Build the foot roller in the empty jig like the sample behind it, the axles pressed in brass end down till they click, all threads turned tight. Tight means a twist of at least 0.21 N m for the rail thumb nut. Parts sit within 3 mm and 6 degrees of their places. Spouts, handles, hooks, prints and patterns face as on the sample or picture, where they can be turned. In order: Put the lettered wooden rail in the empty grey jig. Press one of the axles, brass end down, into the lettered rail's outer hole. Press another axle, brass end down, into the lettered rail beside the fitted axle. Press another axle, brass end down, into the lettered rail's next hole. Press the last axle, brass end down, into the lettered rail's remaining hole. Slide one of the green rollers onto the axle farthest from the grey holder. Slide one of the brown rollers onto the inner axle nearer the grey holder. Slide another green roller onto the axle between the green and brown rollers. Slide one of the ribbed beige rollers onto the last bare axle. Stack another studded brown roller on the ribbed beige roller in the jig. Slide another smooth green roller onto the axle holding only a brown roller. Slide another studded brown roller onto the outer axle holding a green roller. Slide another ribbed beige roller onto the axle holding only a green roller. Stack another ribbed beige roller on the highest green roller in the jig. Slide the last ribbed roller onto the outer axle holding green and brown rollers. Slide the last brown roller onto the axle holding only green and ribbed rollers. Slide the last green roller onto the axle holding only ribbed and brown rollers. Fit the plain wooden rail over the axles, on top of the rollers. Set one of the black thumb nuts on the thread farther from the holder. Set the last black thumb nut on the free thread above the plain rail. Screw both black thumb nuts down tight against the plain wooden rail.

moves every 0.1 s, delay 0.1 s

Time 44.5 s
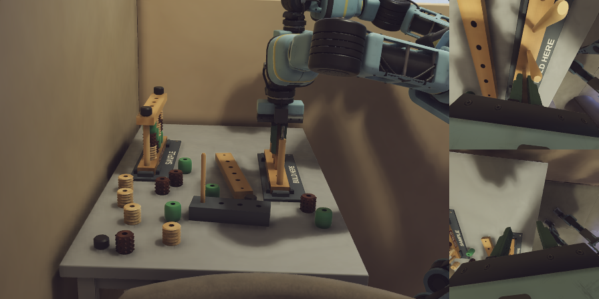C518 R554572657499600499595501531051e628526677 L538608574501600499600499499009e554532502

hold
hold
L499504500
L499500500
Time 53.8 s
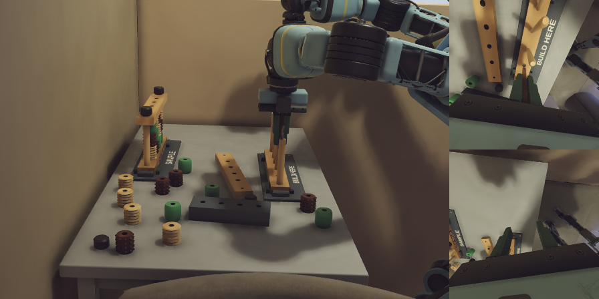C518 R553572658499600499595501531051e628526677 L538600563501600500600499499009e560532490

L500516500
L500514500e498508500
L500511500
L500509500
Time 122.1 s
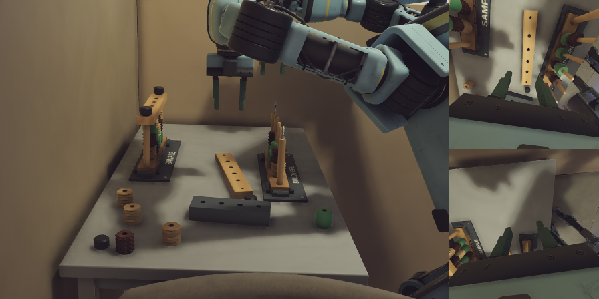C518 R540573659499600499599501514051e617526665 L505582570501600500600499499050e518525496

L463519471500500501500
L463521471
L463522471
L463523471
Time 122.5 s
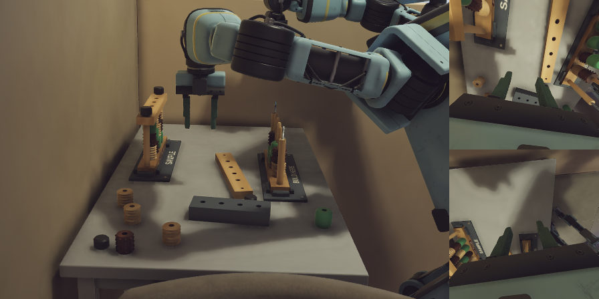C518 R540572659499600499599501514051e617526665 L488591557501600500600499499050e519532488

L464523472
L464523472
L464523472
L464522472
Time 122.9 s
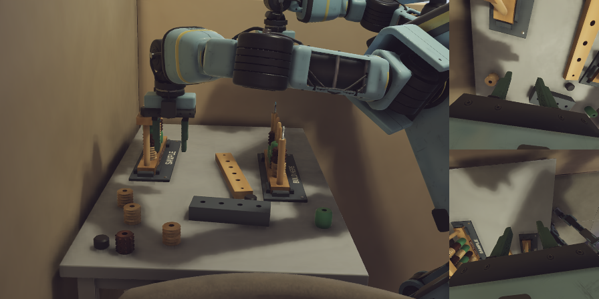C518 R540572659499600499599501514051e617526665 L472601545501600500600499499050e519537485

L464522471e496510505
L466521473e495512507
L471517477e495508509
L476512483
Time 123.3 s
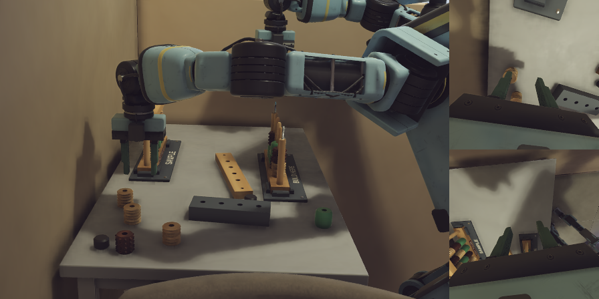C518 R540572659499600499599501514051e617526665 L457610532501600500600499499050e518541487

L484508489
L491504493
L496502497
hold
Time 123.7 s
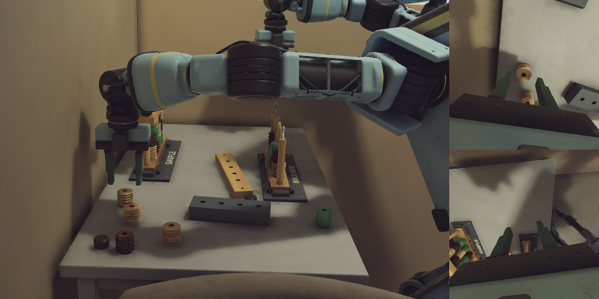C518 R540573659499600499599501514051e617526665 L451614527501600500600499499050e516543491

hold
hold
hold
L500506500
L500512500
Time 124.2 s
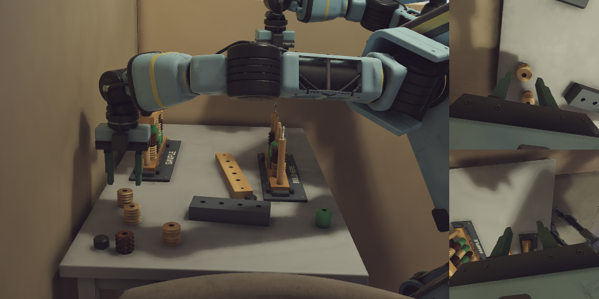C518 R540572659499600499599501514051e617526665 L451614527501600500600499499050e516543491

L500514499
L500512500
L500507500
hold
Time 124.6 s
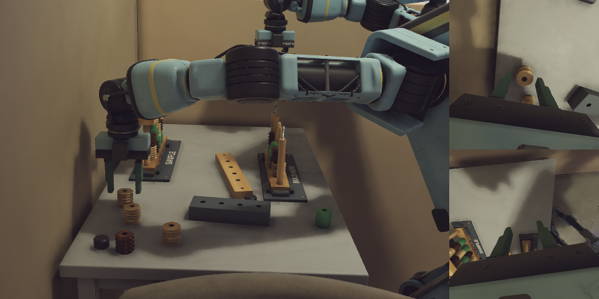C518 R540572659499600499599501514051e617526665 L451619527501600500600499499050e516545492

hold
L500500500500500500473
hold
hold
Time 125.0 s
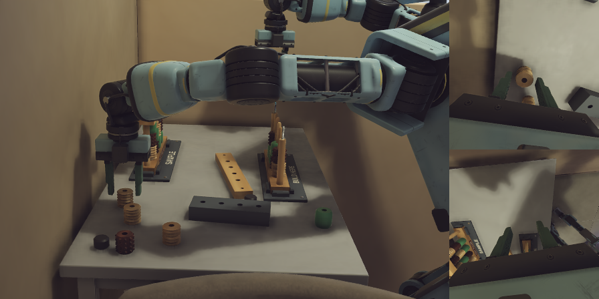C518 R540572659499600499599501514051e617526665 L451620527501600500600499499041e516545492

hold
hold
hold
L501491501
L502480502
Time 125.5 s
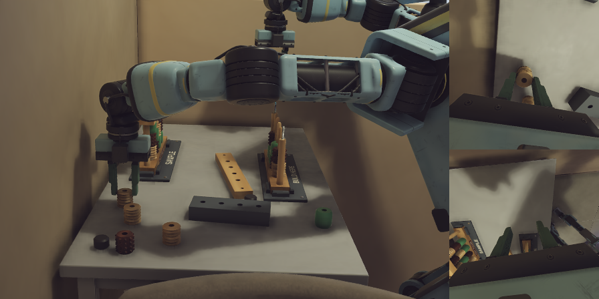C518 R540572659499600499599501514051e617526665 L451619527501600499600499499034e516545492

L509471506
L518466512
L528466518
L535470522
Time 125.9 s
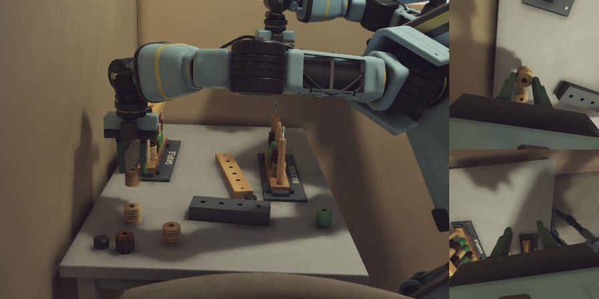C518 R540572659499600499599501514051e617526665 L456606531500600500600500499034e518540488

L539475525
L541478527e504496493
L542480528e502497497
L542482528
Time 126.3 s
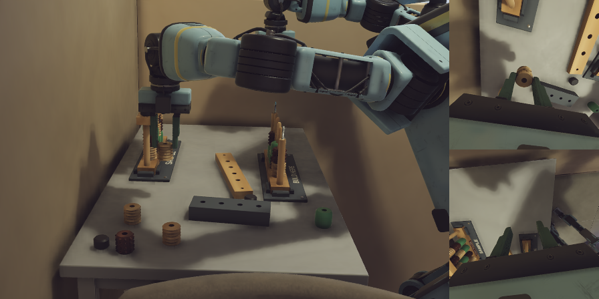C518 R540573659499600499599501514051e617526665 L474595543500600499600500499034e521537483

L542483528
L543484529
L544486529
L544487529
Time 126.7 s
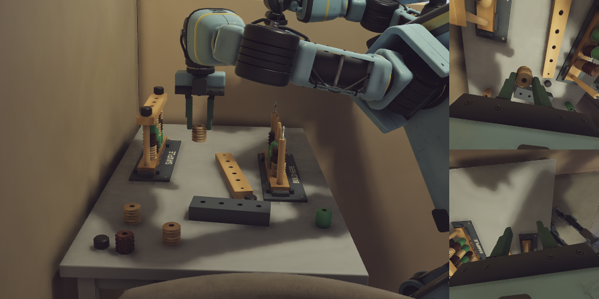C518 R540572659499600499599501514051e617526665 L492588555500600500600500499034e521534484

L544487529e496488516
L544488529e495489520
L544490530
L544491530
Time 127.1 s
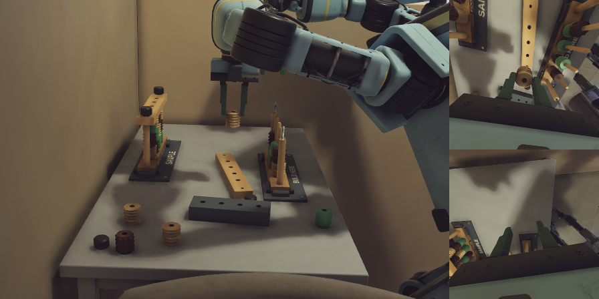C518 R540573659499600499599501514051e617526665 L512582568500600499600500499034e520528490

L544491529
L542493528
L537495525
L529497520e500490524
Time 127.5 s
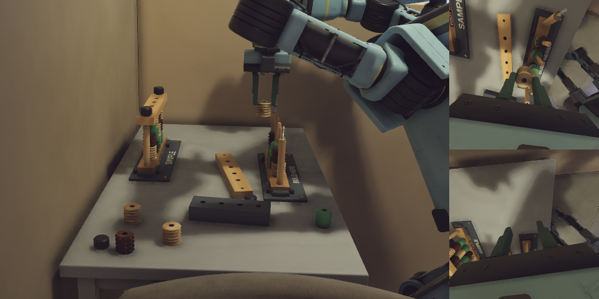C518 R540572659499600499599501514051e617526665 L531579580500600499600500499034e519519503

L519499513
L511500507
L505500503
hold
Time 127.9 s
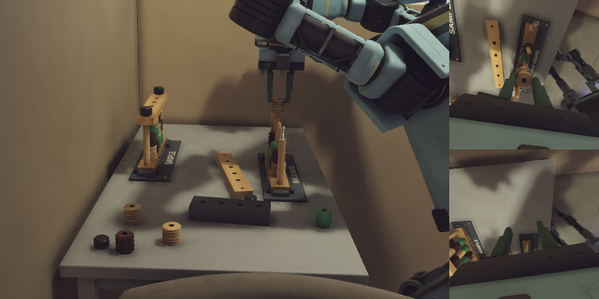C518 R540572659499600499599501514051e617526665 L538578585500600499600500499034e519515511

hold
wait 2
L499505500
L500511500
L500514500
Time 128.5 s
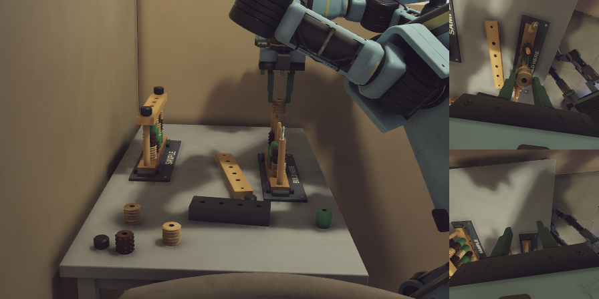C518 R540572659499600499599501514051e617526665 L538579585500600500600500499034e519516512

L500515500
L500523500
L500531500
L500534500e493516505
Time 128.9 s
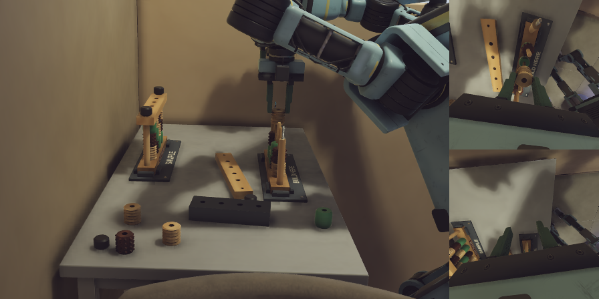C518 R540572659499600499599501514051e617526665 L538587585501600500600499499034e518518513

L500534500
L500528500
L500518500
L500509499
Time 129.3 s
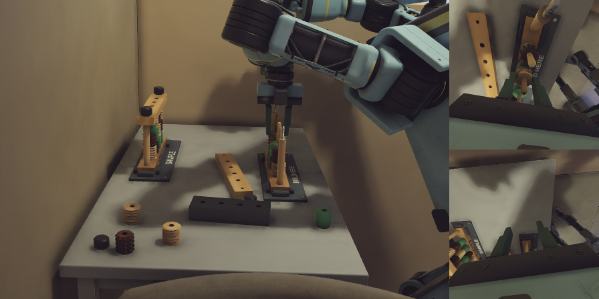C518 R540572659499600499599501514051e617526665 L538601585501600500600499499034e515524516

hold
L500500500
hold
L500500500500500500513
hold
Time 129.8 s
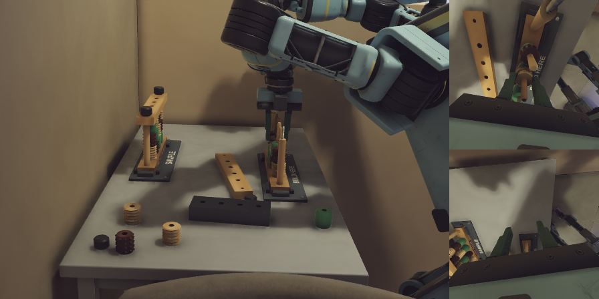C518 R540572659499600499599501514051e617526665 L538603585500600500600500499034e515525516

hold
hold
L500498500
L500491500
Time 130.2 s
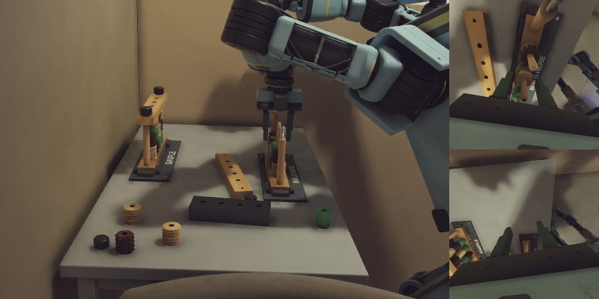C518 R540572659499600499599501514051e617526665 L538603585500600500600500499047e515525516

L500481500
L500469501
L500459500e506486492
L498459498
